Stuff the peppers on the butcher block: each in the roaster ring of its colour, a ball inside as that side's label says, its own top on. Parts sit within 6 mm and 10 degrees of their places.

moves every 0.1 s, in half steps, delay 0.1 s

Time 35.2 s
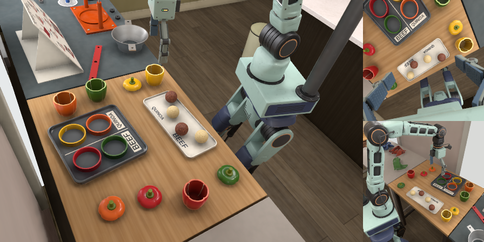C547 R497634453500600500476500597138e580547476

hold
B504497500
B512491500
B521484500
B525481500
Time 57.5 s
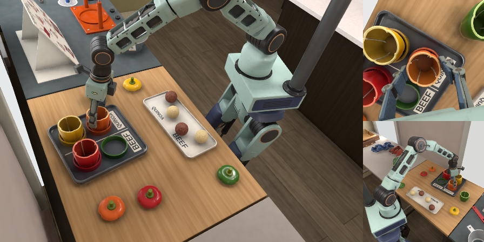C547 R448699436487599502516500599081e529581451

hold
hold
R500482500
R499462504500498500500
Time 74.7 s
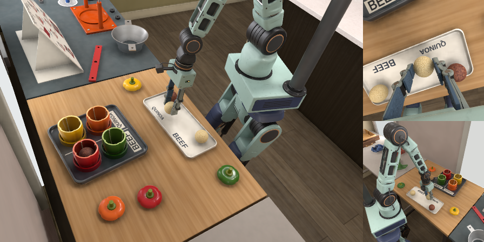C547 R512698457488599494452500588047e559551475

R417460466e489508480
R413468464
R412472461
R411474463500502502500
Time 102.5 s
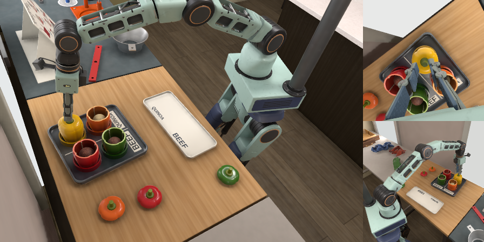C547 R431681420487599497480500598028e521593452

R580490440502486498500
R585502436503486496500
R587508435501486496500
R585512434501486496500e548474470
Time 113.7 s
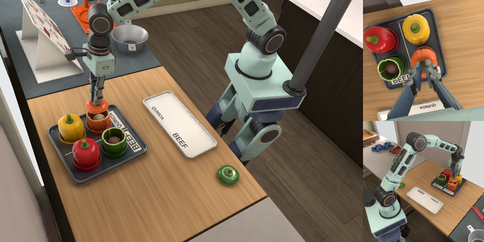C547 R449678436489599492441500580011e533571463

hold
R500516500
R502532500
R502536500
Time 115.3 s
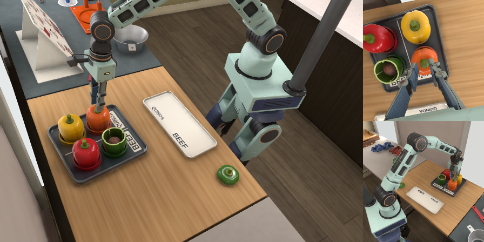C547 R450682436488599492441500580028e532572463

R583476469503494496500
R596490465503494496500
R600498464503494496500
R598500463503494496500
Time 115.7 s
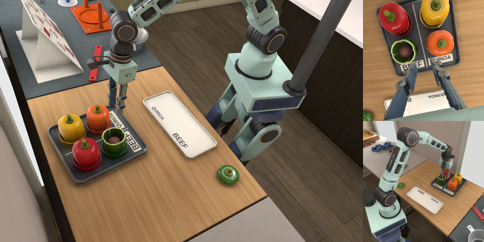C547 R469677429490599493437499578036e544563462

R598504463503494496500
R598506463503494496500
R600508464503492496500
R598510463503494494500
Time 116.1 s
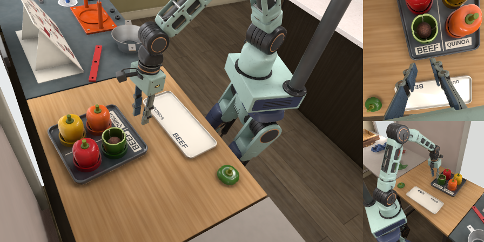C547 R491678421492600495433499575036e555556461

R596510465501494494500
R598512463501494496500
R598512465503494496500
R596514463503494496500
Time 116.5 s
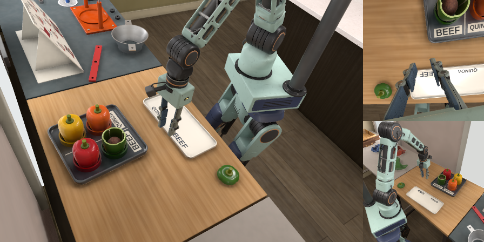C547 R513681413494600496430499572036e564553460

R596516463503494496500
R598516465503494496500
R598516465503494496500
R596518463501492496500
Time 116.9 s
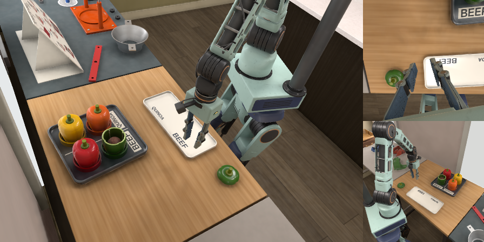C547 R534684405497600498427499568036e571552458

R596520465501494496500e531504475
R596522465501494496500e532508471
R589524468503494496500e523510472
R578526472503494496500
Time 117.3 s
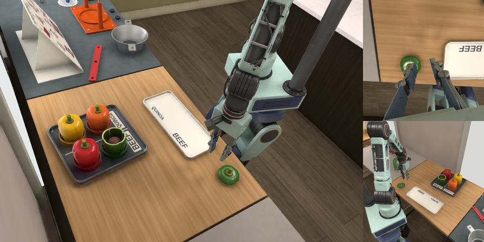C547 R556689397499600499424500564036e578553453

R557524478
R535520486500498498500
R516512493
R504504499
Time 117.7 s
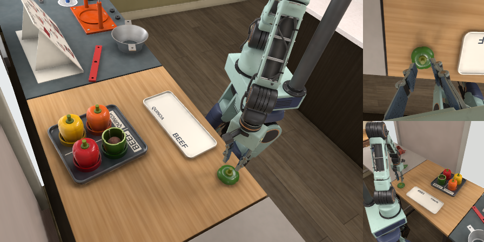C547 R567694393500600500422500563036e581555447

hold
hold
R500520500
R500540500
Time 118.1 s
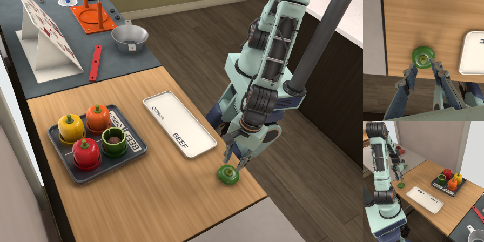C547 R567694393500600500422500563036e581556446

R500548500
R500544500500500500474
R502530500
R500514500
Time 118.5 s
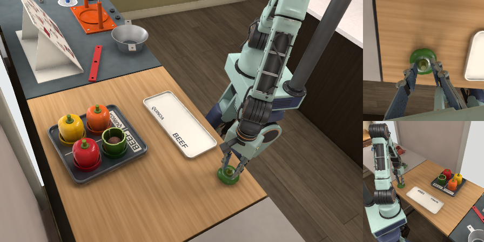C547 R567704393500600501422500563030e579560440

R500504500
hold
hold
R494484501
R485468503
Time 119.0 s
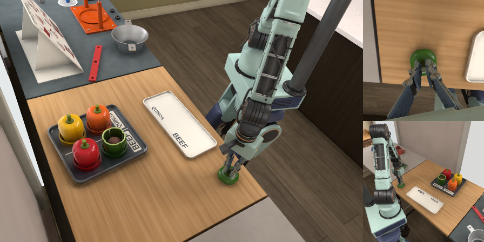C547 R567705393500600500422500563012e579561438

R458460508500502500500
R430460514
R414464517500504500500
R405466517
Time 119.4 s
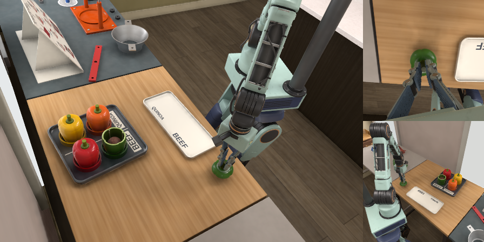C547 R558697395500600500423500563012e576557445

R403470517500504500500
R401470516
R401472520500504500500
R401474520
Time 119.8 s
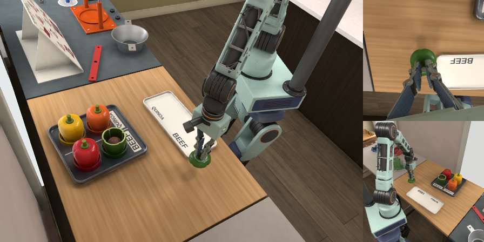C547 R537690398501600500424501565012e569556450

R401476518502504502500
R399476518502504502500
R403476519
R399478520500504500500
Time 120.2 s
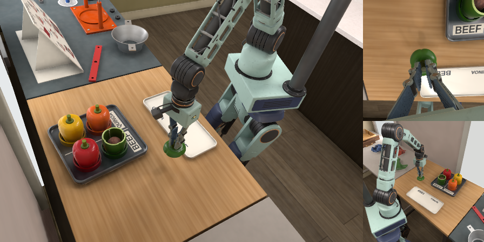C547 R515684402500600500426500568012e560558452

R399480518
R399480518500504502500
R399482520500504502500
R399484520500504502500e454532494
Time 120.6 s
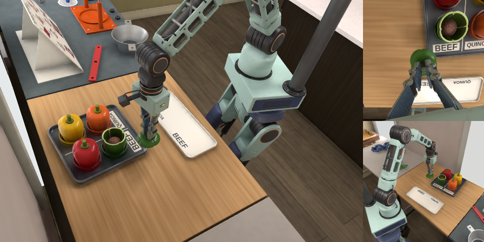C547 R493680407501600500428500569012e551563453

R405490517
R416494515500502502500
R439502513
R460508507500502502500
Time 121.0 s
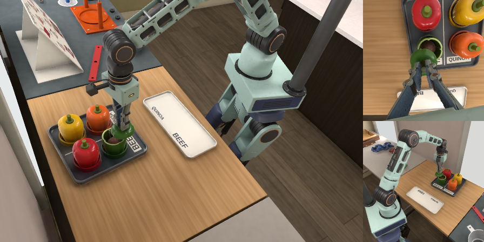C547 R472677411501600500429500571012e540570452

R482508501
hold
hold
hold
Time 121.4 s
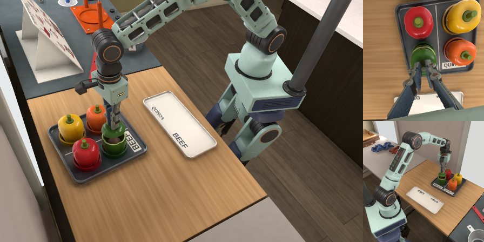C547 R467679411500600500430500572012e536574451

hold
R500514500
R500530500
R500536500
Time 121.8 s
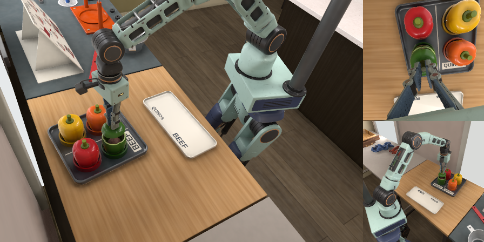C547 R467679412500600500430500572012e536574451

R500530500
R502524500
R500516500500500500516
hold
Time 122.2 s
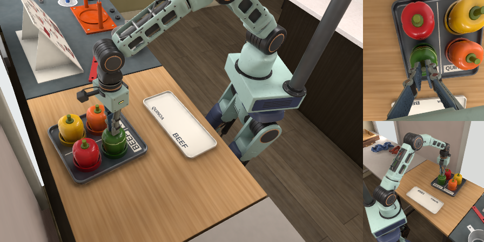C547 R467686411500600500430500572012e535576450

hold
hold
hold
hold
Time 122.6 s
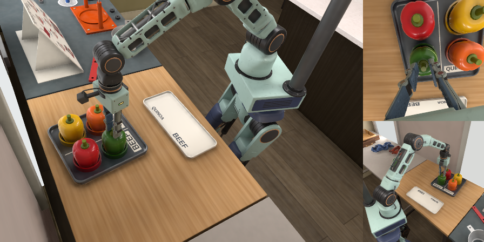C547 R467687411500600500430500572028e534577450

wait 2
R500482500
R500462500
R504440503
R509424506500500500540
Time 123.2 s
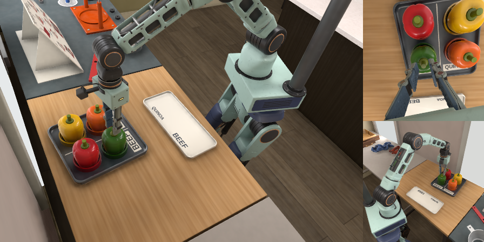C547 R467682412500600500430500572028e536575451

R518412511500500500540
R531414520500500500540
R544424528500500498540
R553438532500500498532
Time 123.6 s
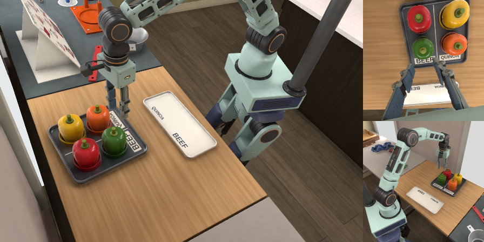C547 R472663415499600500430500572054e543566456

R548462529
R536480523
R520492512
hold
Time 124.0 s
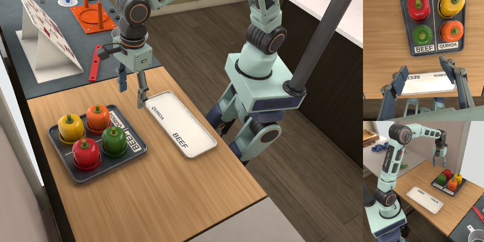C547 R481655421499600500430500572080e553557463

hold
hold
hold
hold
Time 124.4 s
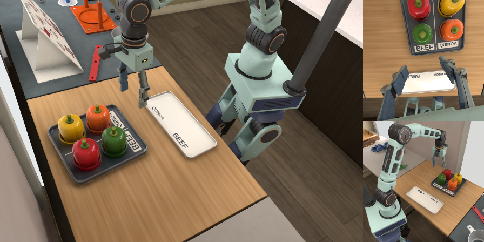C547 R481655421500600500430500571080e553557463

hold
hold
hold
hold
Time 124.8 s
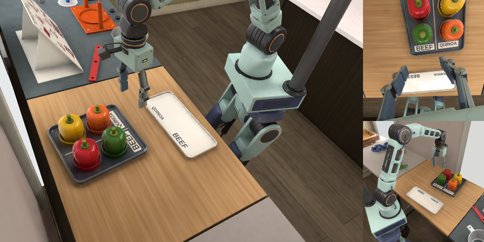C547 R481655421500600500430500571080e553557463

hold
hold
hold
hold
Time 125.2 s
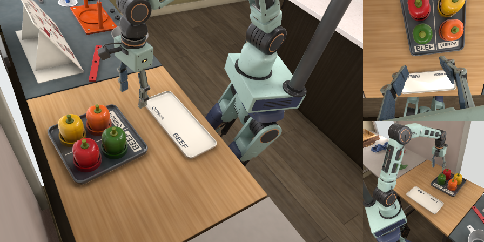C547 R481655421500600500430500571080e553557463

done
